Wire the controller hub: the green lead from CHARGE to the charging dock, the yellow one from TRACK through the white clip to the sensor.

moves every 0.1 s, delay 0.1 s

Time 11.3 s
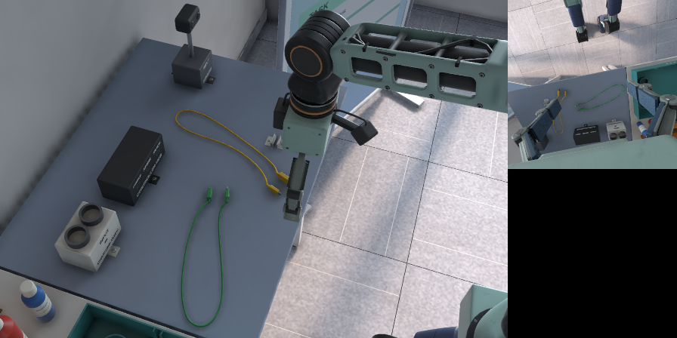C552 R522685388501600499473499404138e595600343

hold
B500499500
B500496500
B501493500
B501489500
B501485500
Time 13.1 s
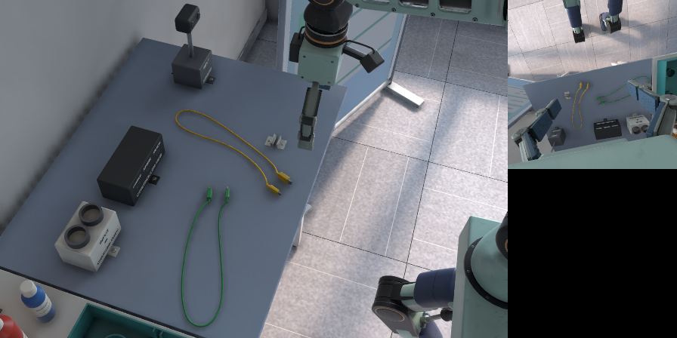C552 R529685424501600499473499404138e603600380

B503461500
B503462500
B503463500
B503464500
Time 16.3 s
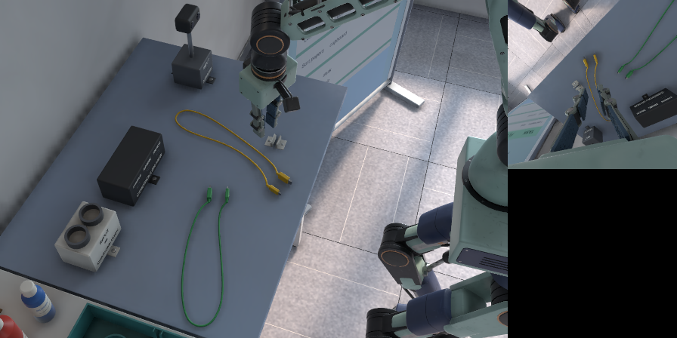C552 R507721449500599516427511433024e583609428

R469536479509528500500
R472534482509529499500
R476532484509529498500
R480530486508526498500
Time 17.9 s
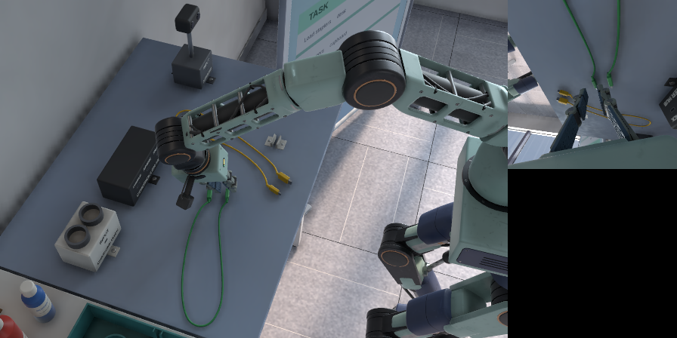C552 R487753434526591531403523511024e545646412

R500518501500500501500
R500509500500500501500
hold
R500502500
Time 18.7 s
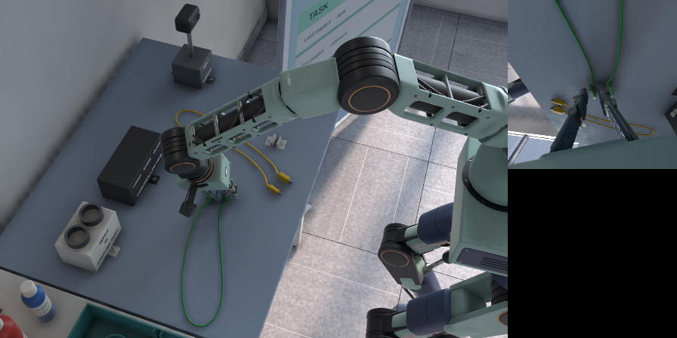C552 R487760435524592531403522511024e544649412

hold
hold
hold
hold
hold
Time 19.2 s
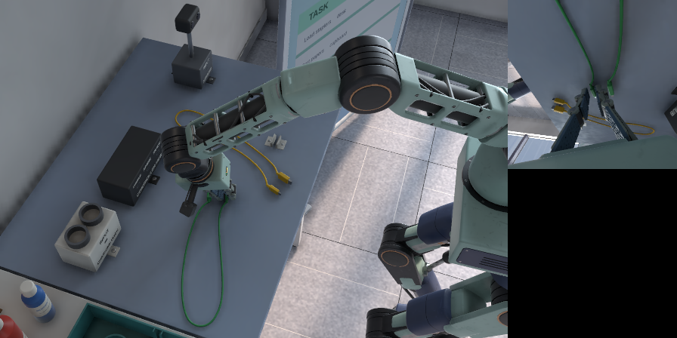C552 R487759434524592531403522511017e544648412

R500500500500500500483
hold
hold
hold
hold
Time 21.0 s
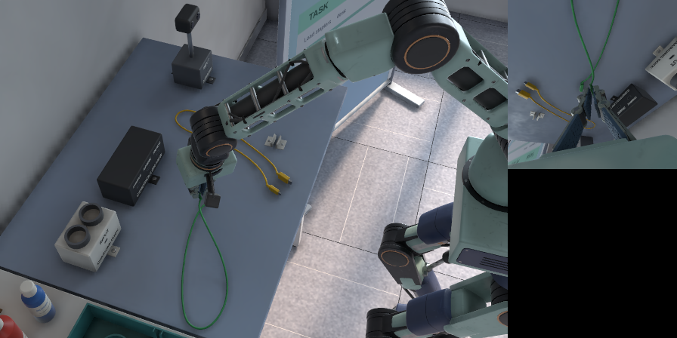C552 R474741424479595523412492453007e559627412

R484495493484481519500
R484497494483483518500
R485499496483485516500
R486501497483487514500e505520579
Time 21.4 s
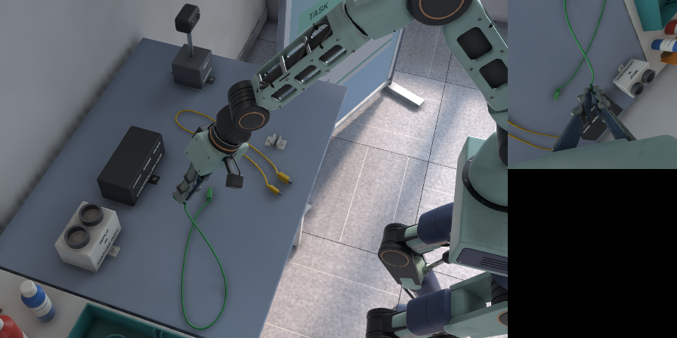C552 R467739420452587493434458438007e567620429

R486502497482488512500e505534585
R484502497481488512500e507554594
R481502498478487513500e510575596
R479502499476488514500e511592586
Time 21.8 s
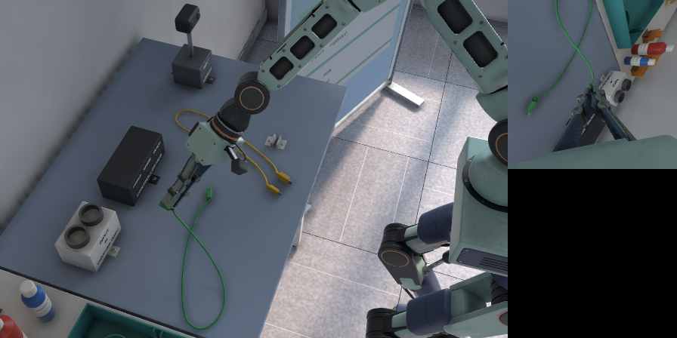C552 R461739418442572462455433441007e568633463

R479502499475489514500e510601567
R478504499474491513500e507604545
R476506499473494512500
R478508501475497510500
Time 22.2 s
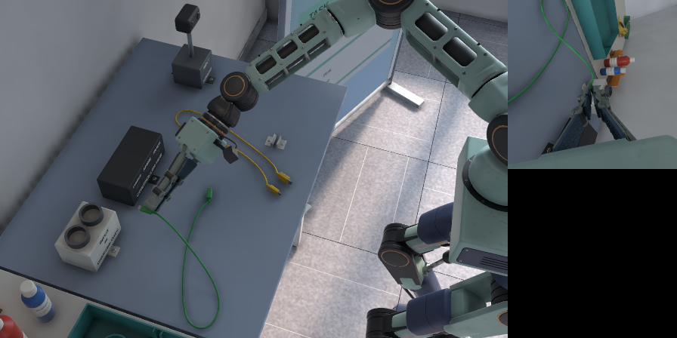C552 R451739417440542432477409465006e570671490

R484507502481500507500
R490505502488501504500
R496502501495501502500
hold
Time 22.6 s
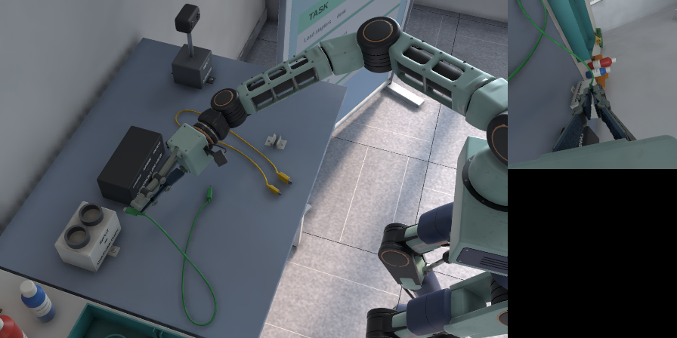C552 R445741417438520424485402486006e569701491

hold
hold
R500498501499500500500
R499496502499500501500
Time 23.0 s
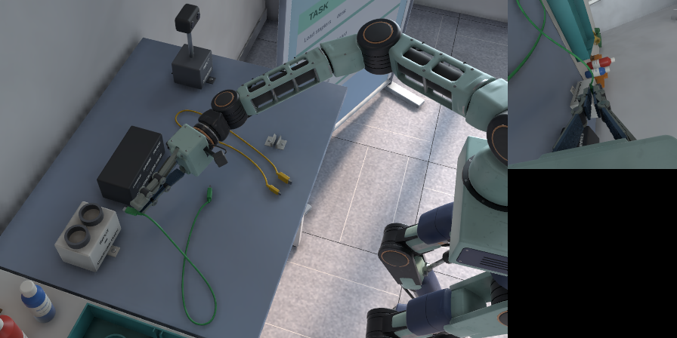C552 R445741418437519424486402488006e570702491

R499496503499499502500
R499496502
hold
hold
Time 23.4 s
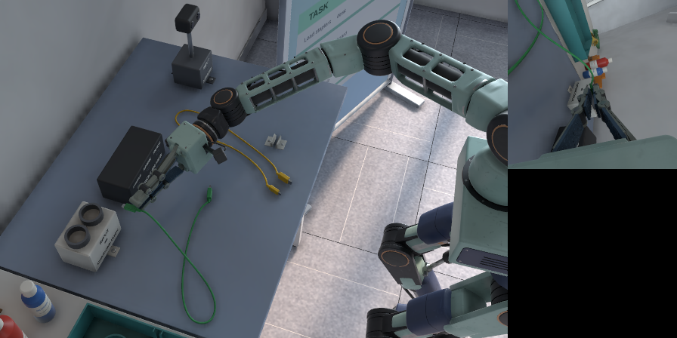C552 R445740419438516423488401489006e570703491

R500500500
hold
R500500499
R498504495
R495509488501500501500
R491517480
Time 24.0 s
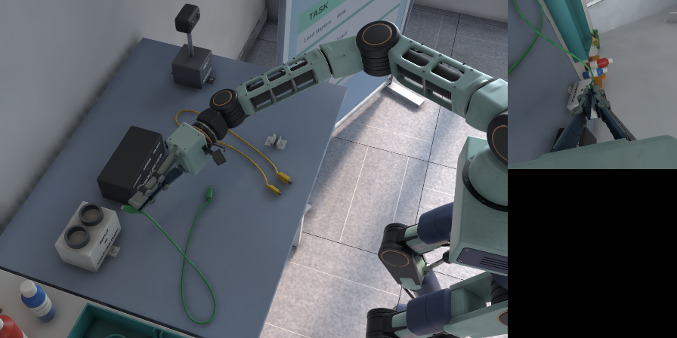C552 R444740417438516423488401489006e569703491

R488521475502500500500
R487520476
R488516482502500500500
R491510491
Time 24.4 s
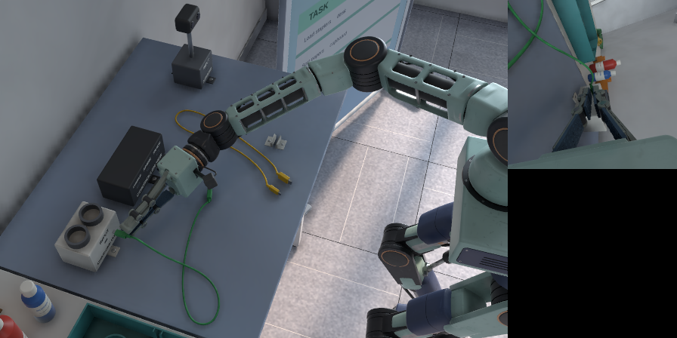C552 R440748408438518423488402487006e563708484

R495504498
R498501501
hold
R500500500
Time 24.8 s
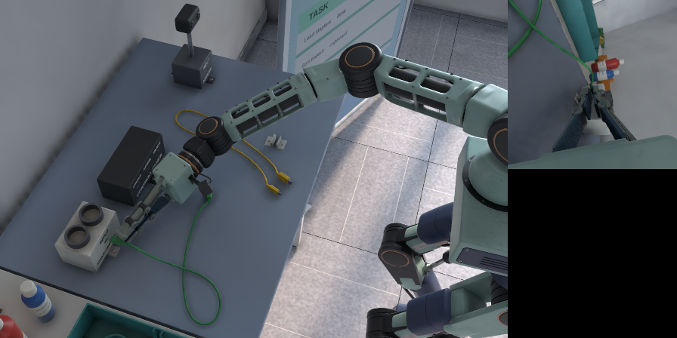C552 R437751406438518424489402486006e561710481

hold
R500501500
R499506499
R498510499500500501500
R497508499
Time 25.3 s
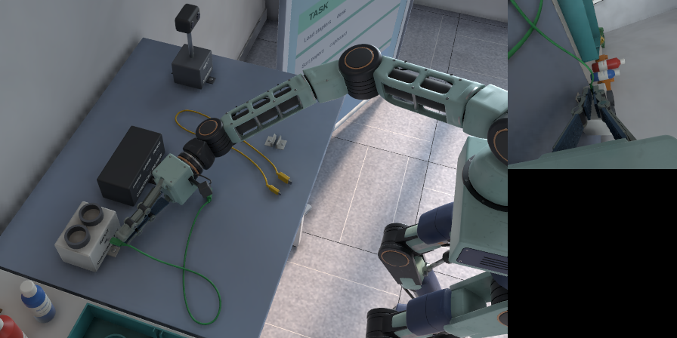C552 R437752406438518424489402486006e560710481

R497502500
R497500501
R497500501
R498500501
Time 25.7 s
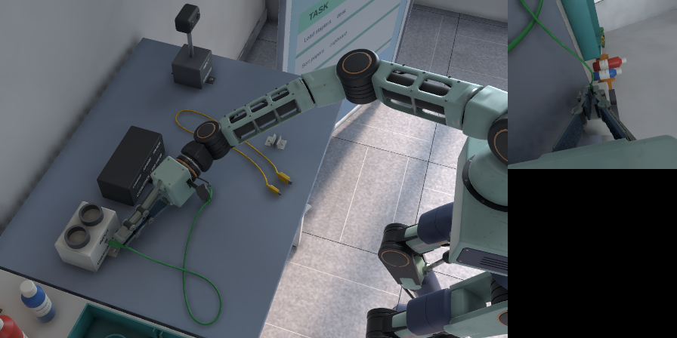C552 R435753406438518424489402486006e559712479

R498500502
R498500502
R497500502
hold
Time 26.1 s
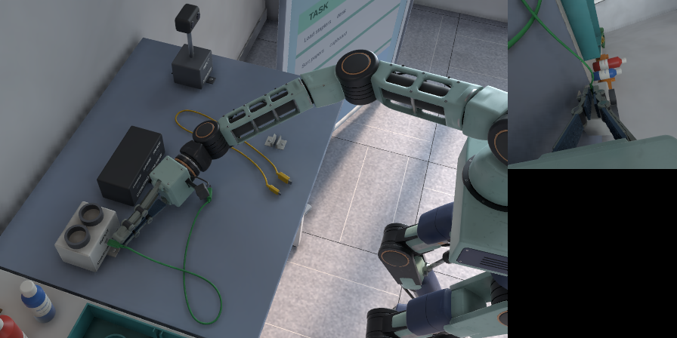C552 R435753406438518423489402486006e559712478

hold
R495500502497501501500
R492501504495501502500
R489502505496502502500
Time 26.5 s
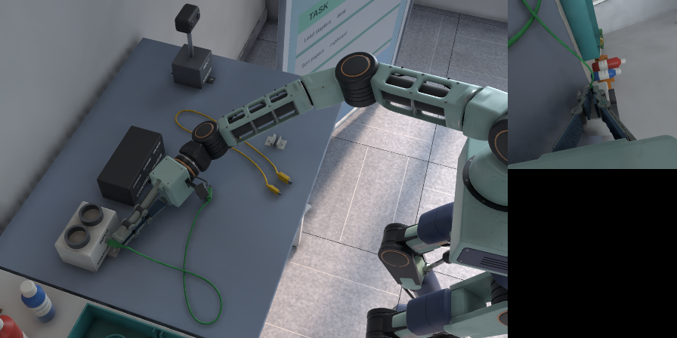C552 R435754406439515422490401489006e559713477

R486501506
hold
R487500505
R494500501503504499500
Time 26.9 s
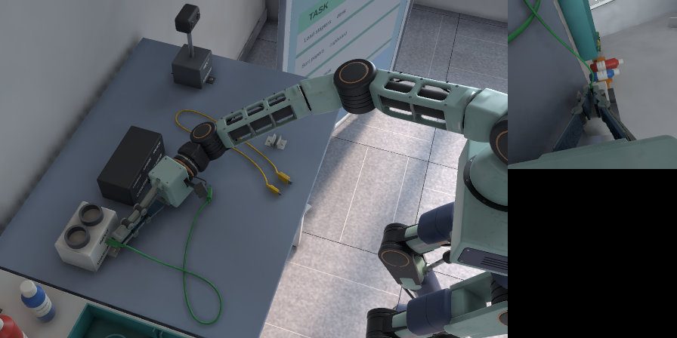C552 R434754407440512421491401491007e558716475

R500499499505504499500
R501500499
hold
hold
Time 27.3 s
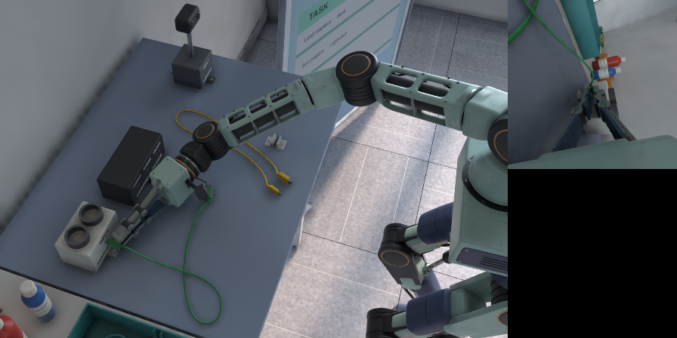C552 R434754406437517424490401486007e559713478

R502500499
R504500499
R505501498499499500500
R503501499
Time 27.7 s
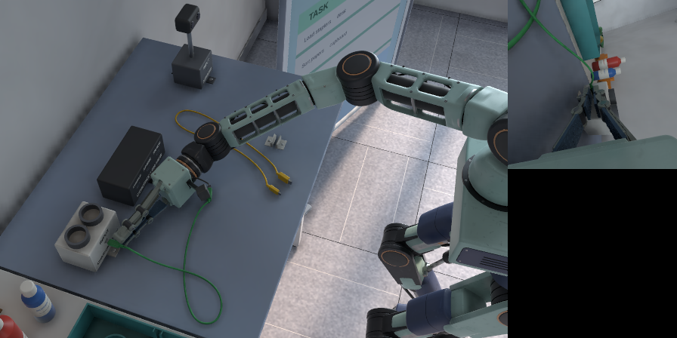C552 R436754406437516424490401487007e560713479

R501500499499499500500
hold
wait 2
R499500501
R498500501500501500500
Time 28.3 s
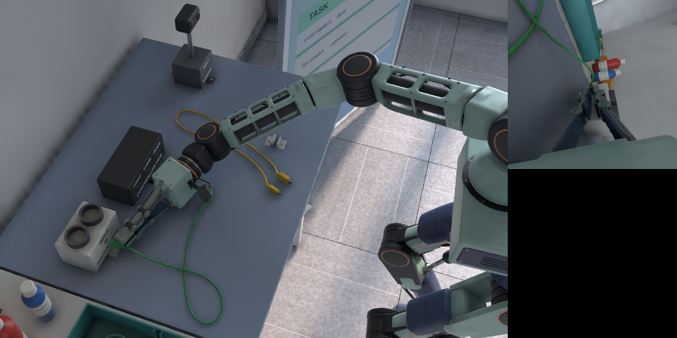C552 R436754406438515423490401488007e560714479

R497500501
R497500501
R498500502
R498500502
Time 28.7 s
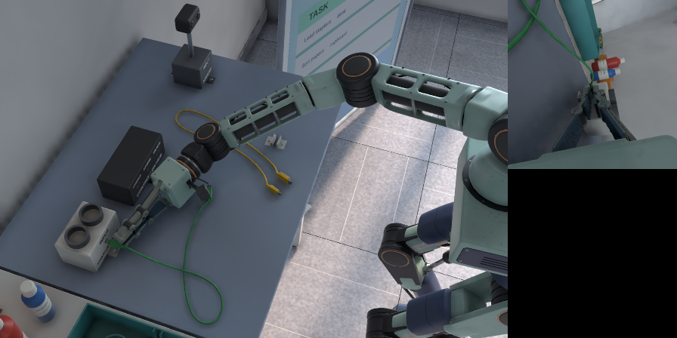C552 R435754406438515423490401488007e559714478

R497500502
hold
hold
R494501502497501501500
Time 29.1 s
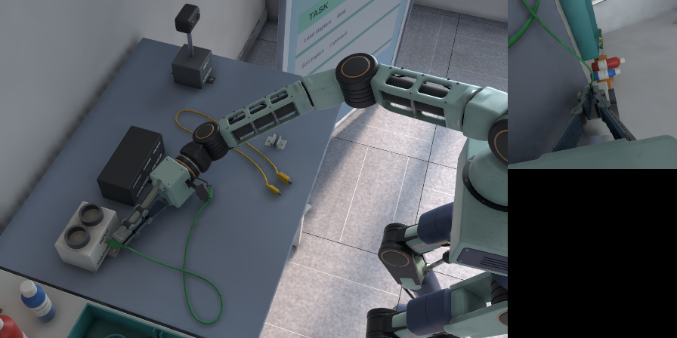C552 R435754406438515423490401488007e559714478

R492502504494501502500
R489502505495501502500
R487501505
R487500505
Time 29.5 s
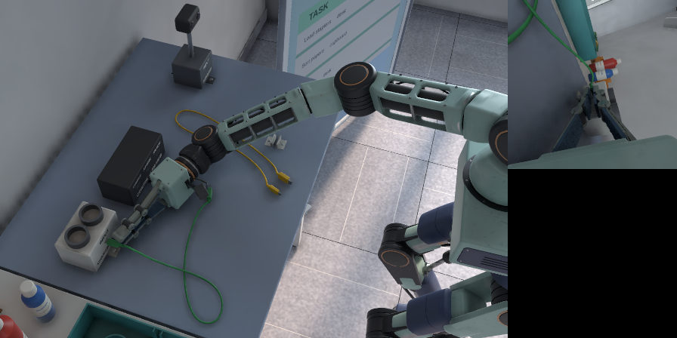C552 R434754407440509421493400494007e558718474

R488500504
R494500502503504499500
R500500500505504498500
R501500499
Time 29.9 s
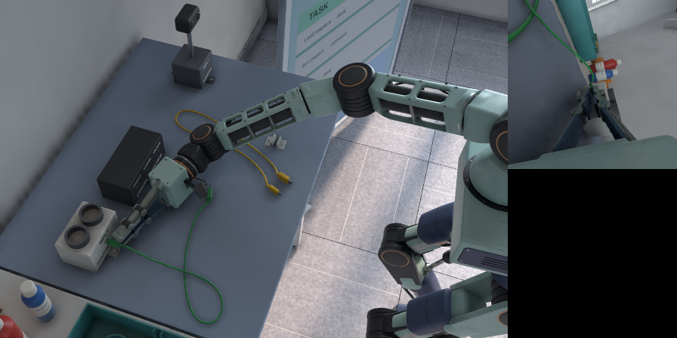C552 R434754406440511421492401492007e558717475

R500501500501501500500
hold
hold
R503501499
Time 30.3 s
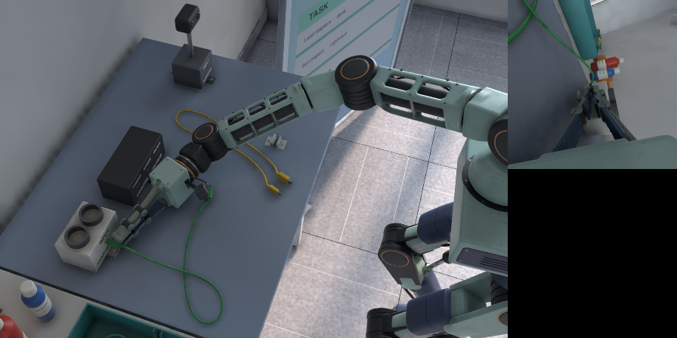C552 R434754406438514423491401489007e559715477

R505501499
R506501498
R505500499501499499500
R501499499
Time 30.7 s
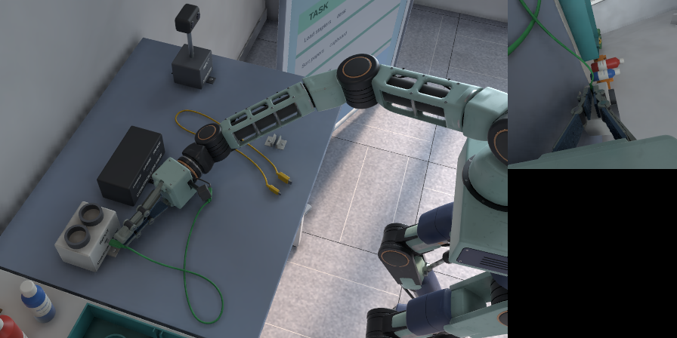C552 R436754406438514423491401489007e560715478

R498499500501498500500
hold
hold
hold
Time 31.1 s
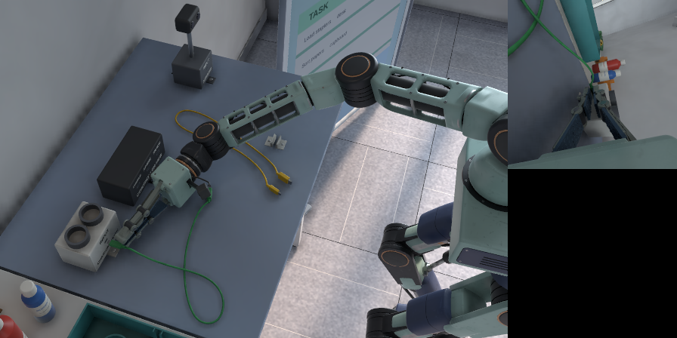C552 R436754406440515422491401488007e559714478

R499500501501501500500
R498500501
R497499501
R497499501
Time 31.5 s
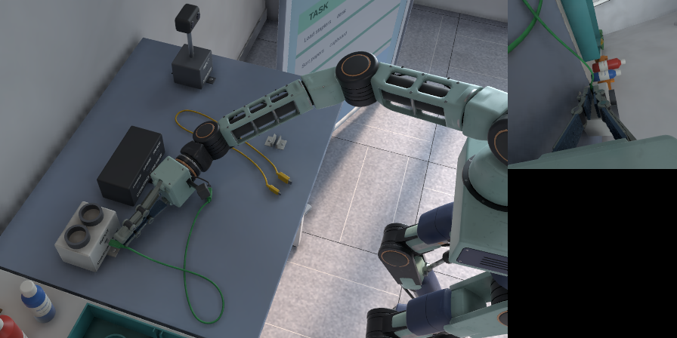C552 R436754406439516422491401487007e559713478

R498500501
R498500502
hold
R497500502
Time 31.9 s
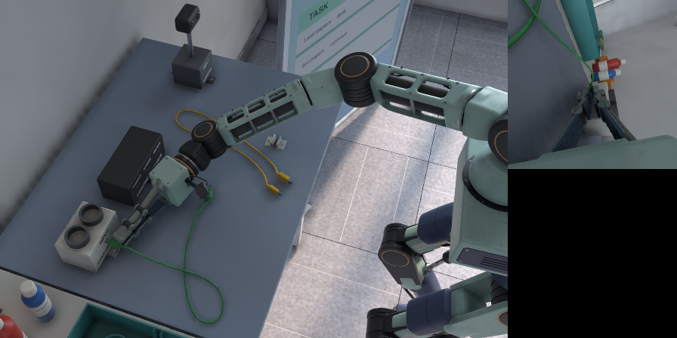C552 R435754406440516422491401487007e558713477

hold
hold
R495501502499501501500
R491501503498501501500
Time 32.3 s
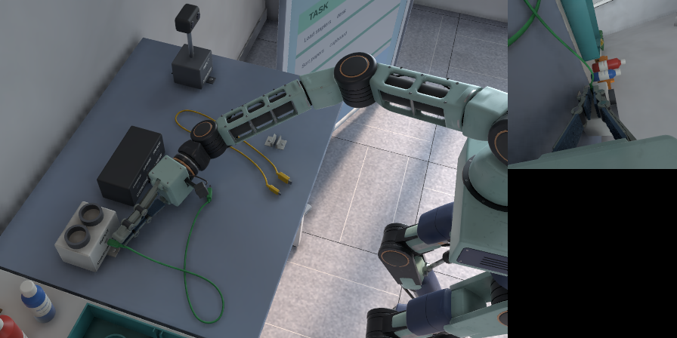C552 R435754406440516422491401487007e558713477

R489501504
R487501505
R488501505
hold
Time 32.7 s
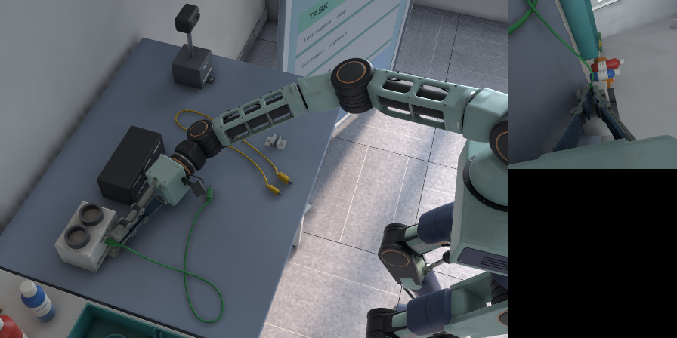C552 R433754407441514420492401489007e556714474

hold
R497500501502504500500
R503500499503504499500
R504500499
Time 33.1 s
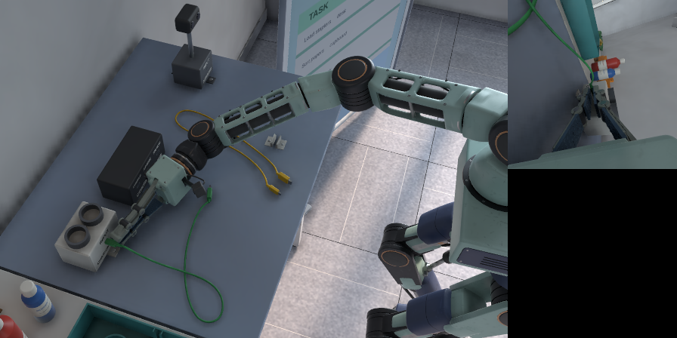C552 R434754407439516422491401487007e557714475

hold
hold
R501501500
R499500500
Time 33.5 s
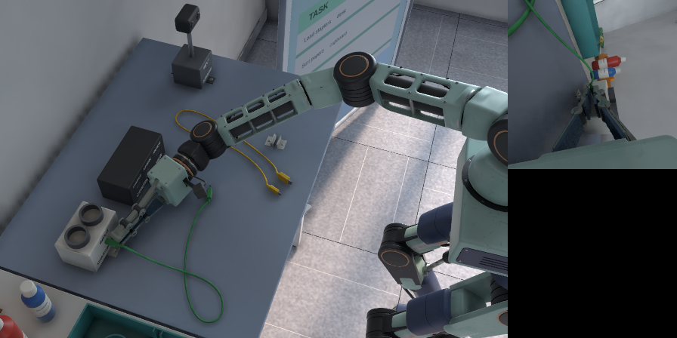C552 R434753407438517423491401486007e558713477

hold
R499500500500500500515
hold
hold
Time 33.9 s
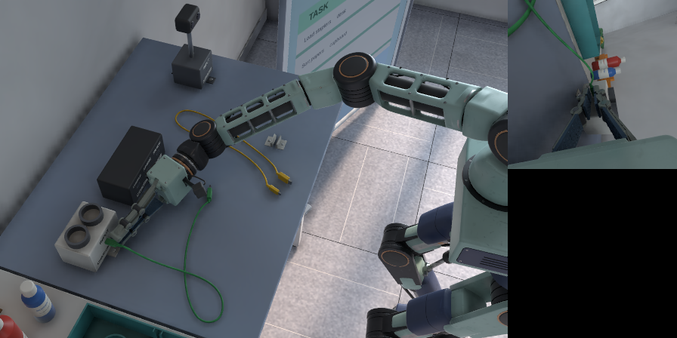C552 R434753407439517423491401486008e558713477

hold
hold
hold
R505498505502500499500
R510494510504500498500
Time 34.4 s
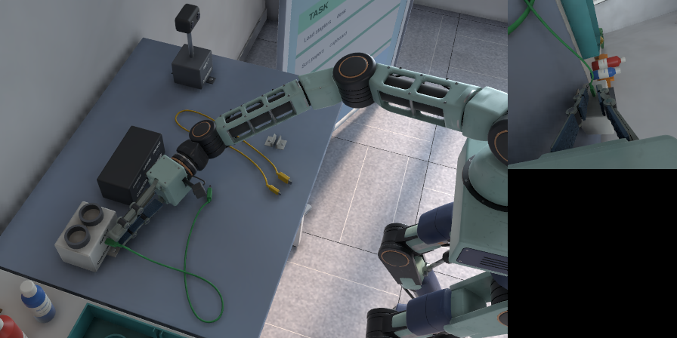C552 R434754407439517423490401486022e557713476

R514487514509500497503
R517483515516501494500
R517481513522502490500e504420511
R515483508524504488500e499410494
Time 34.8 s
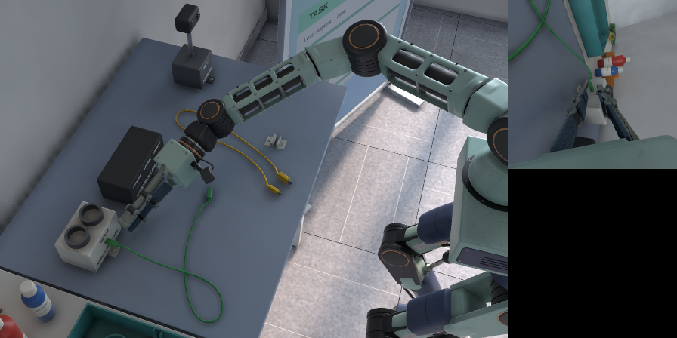C552 R440748412439534428484406469025e561697484

R512485505525507488500e492402472
R511485503525509487500e489400450
R511486502525510486500e488406427
R511487502524512485500e490419410
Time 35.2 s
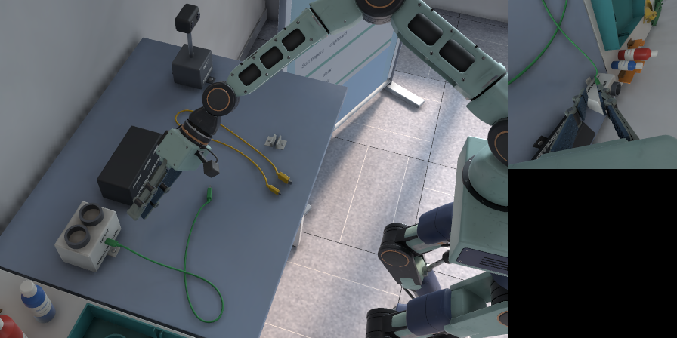C552 R445743414441563450466424444025e559658475

R510487502523513485500e493440406
R510487503522514485500e494462410
R511489504522515483500e493480418
R513491504521516482500
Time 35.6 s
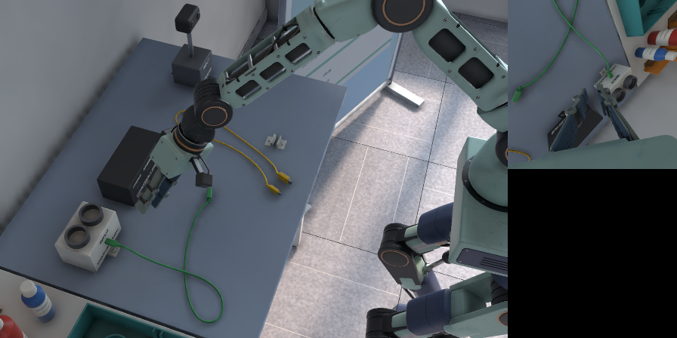C552 R451739416454588490439460432025e557632439

R515495505519517481500
R517498507518519480500
R520501510516520481500
R523503512513521482500
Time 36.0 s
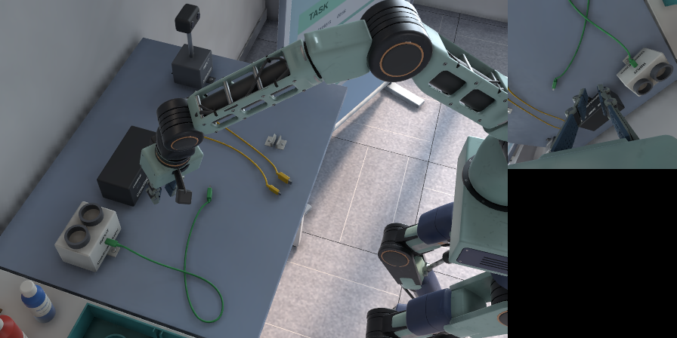C552 R458736420481595523416497445025e552634415

R527507516509524485500
R530512519505527489500
R530518520503528493500
R527522520501528496500
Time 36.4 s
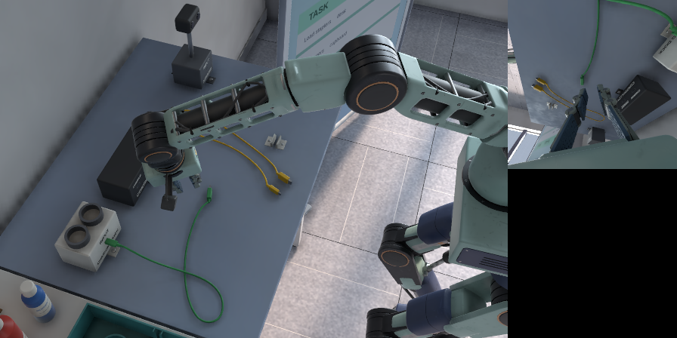C552 R469740428511593535404519480025e545646410

R521523515500523498500
R513518510500515500500
R507512504501508500500
R502505501
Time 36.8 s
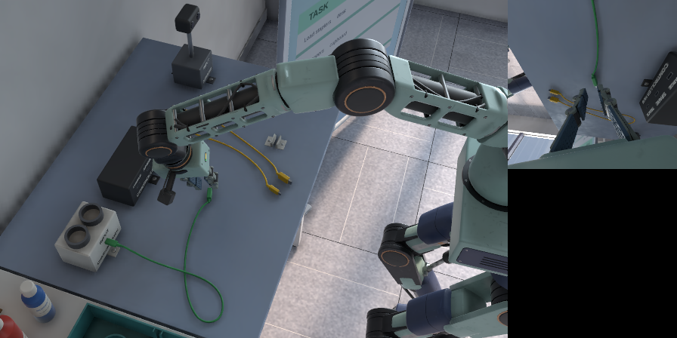C552 R477747433522592531402521507025e543650413

hold
hold
R500501500
R500507500
R500514500
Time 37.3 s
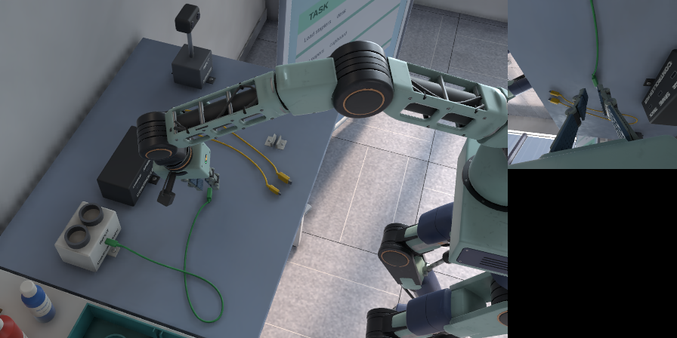C552 R477749434523592531403521510025e542651413

R500520500499501499500
R499522500
R499516501
R500508500
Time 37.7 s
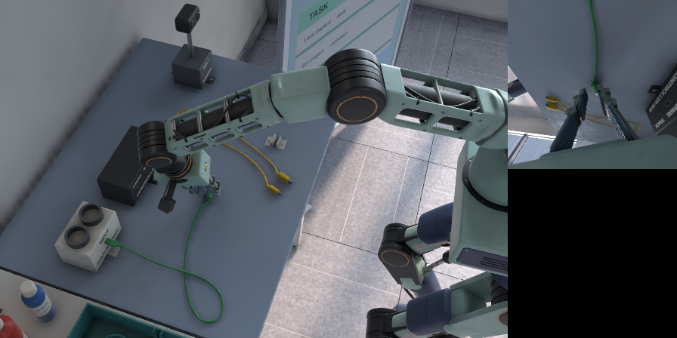C552 R477756434525592530403522511025e540656413

hold
hold
hold
R500500500500500500475
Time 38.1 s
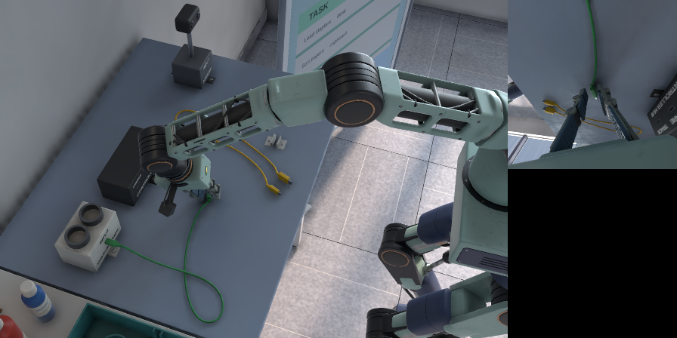C552 R477758434524592530403522511025e540657413

hold
hold
hold
hold
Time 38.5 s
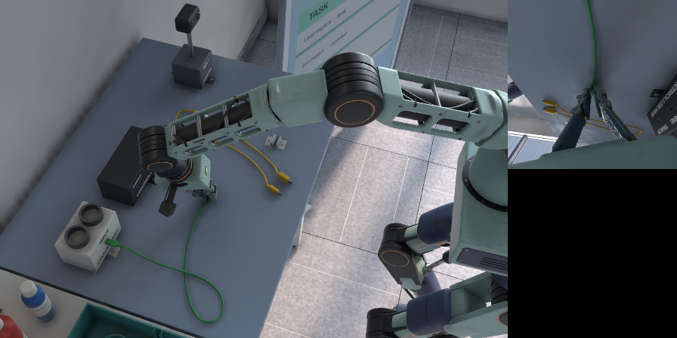C552 R477759434524592530403522511010e540657413

hold
hold
hold
R499492500500498500500
R498483501500494500500
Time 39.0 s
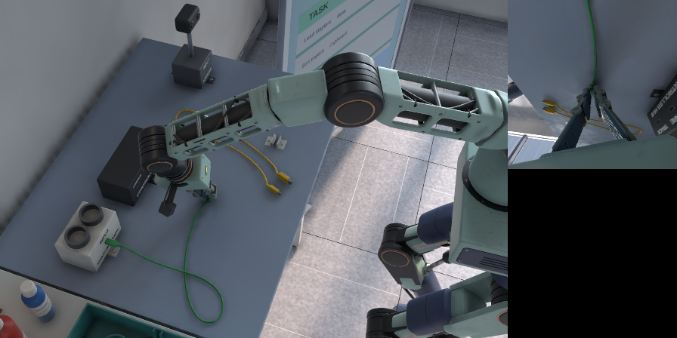C552 R477758434524592530403522510009e540657413

R497473501500487501500
R495468502500480503500
R494471504498476507500e524456506
R494476506496474511500
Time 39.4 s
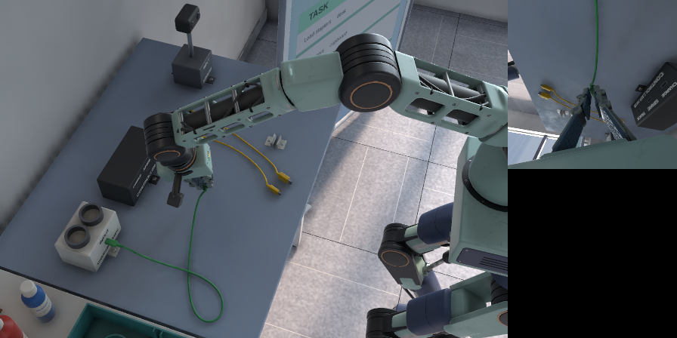C552 R475747434513593534402518488009e544647412

R494483507494475515500
R494487506491477519500
R495491507487479520500
R496493507485480520500
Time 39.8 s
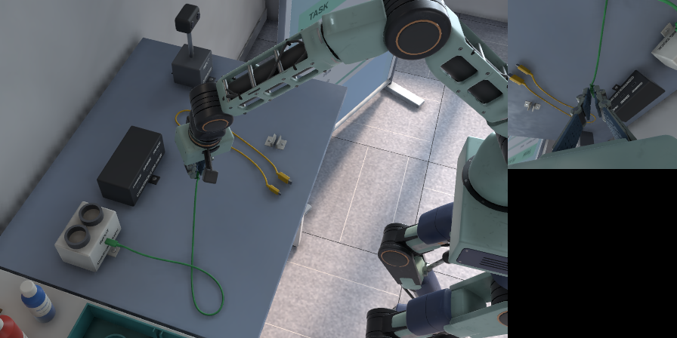C552 R473740437479595523412492453009e559627419

R495495507485483518500
R494497508486486515500e520497555
R494499508486487513500e518507562
R494501507485488513500e518519573
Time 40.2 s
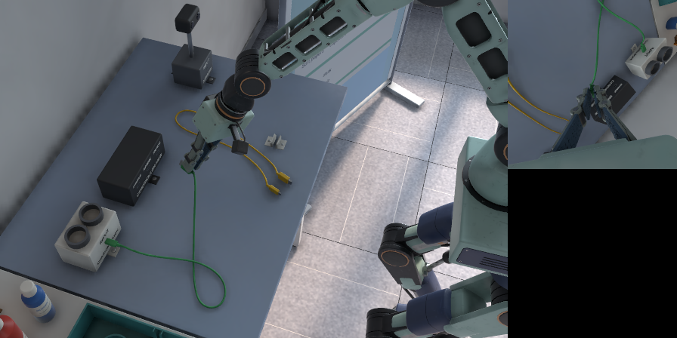C552 R471738440454589495431461439009e570620440

R493501508484488513500e520531581
R492501509482488512500e522546585
R489501509478487513500e524565587
R487502510474486515500e522583580
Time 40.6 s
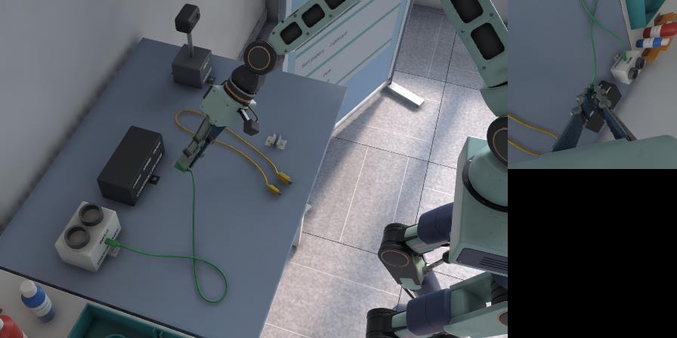C552 R468738442443575466452436440009e577631471

R485503511472487516500e516595564
R483504511471490515500e509599545
R482506510472494513500
R483507509475497511500
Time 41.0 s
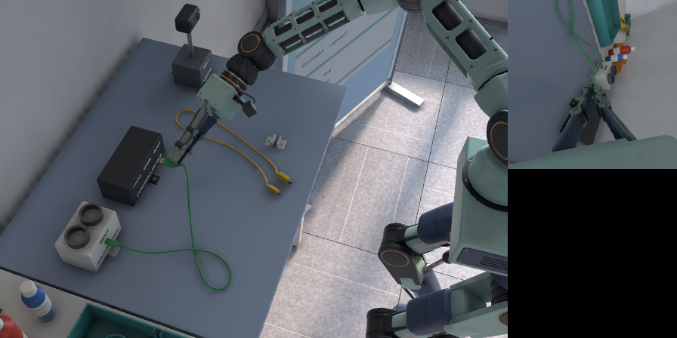C552 R461738447440542432476409465009e582667497

R486506507481499508500
R491504504487501505500
R496503502
hold
